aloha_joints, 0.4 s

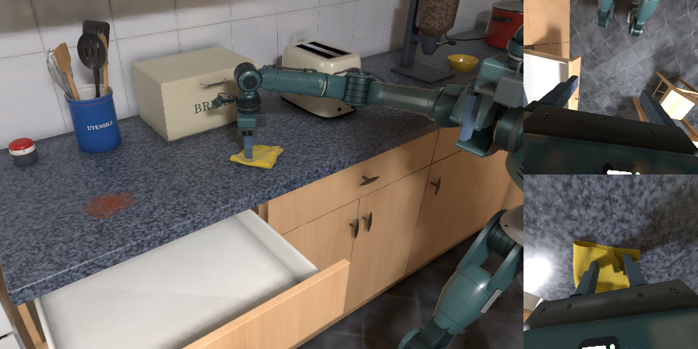R joints 57 79 -42 62 75 -102 -163, 382 -660 926, -2 -3 -100, -62 -78 4, 44. L joints 144 6 -102 78 -37 97 -110, 351 -31 1201, 0 0 -100, 0 100 0, 110. Torso joints 331. Camera 949 217 1503, -48 -69 -54, -82 57 -1
[2.510, 0.103, -1.781, 1.357, -0.643, 1.699, -1.927, 1.00, 1.003, 1.377, -0.731, 1.077, 1.309, -1.778, -2.845, 0.40, 0.331]

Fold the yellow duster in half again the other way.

[2.509, 0.099, -1.781, 1.351, -0.643, 1.701, -1.928, 1.00, 0.991, 1.381, -0.733, 1.057, 1.319, -1.765, -2.872, 0.52, 0.331]
